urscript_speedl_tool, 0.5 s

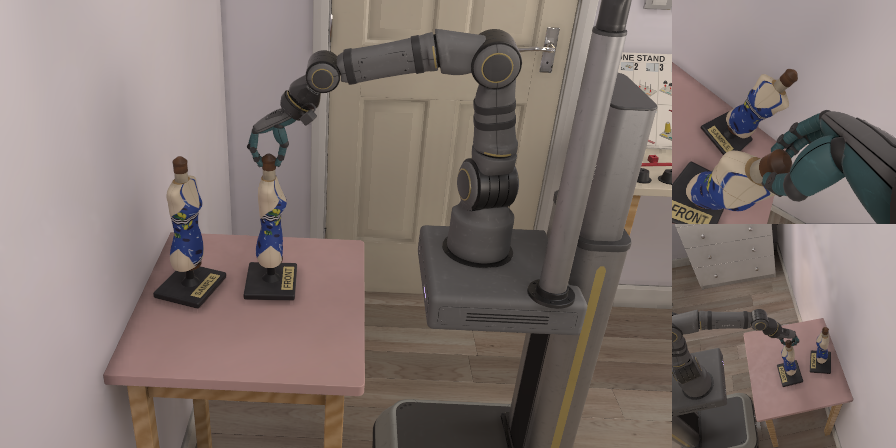R -116 588 1280, 1 100 -1, -98 1 21, 21, tips 12 22 104, 21 55 106, 5 56 105. Base. Camera 1627, 1 50 87, 100 -3 0

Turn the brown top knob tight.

speedl(in_tool([-0.001, 0.001, 0.001, 0.00, -0.01, 2.02]), a=5)
rq_move(237)
set_thumb([-0.001, -0.006, 0.002])
set_index([0.000, 0.000, 0.000])
set_middle([-0.001, 0.003, 0.001])
set_base([0.000, 0.000, 0.000])
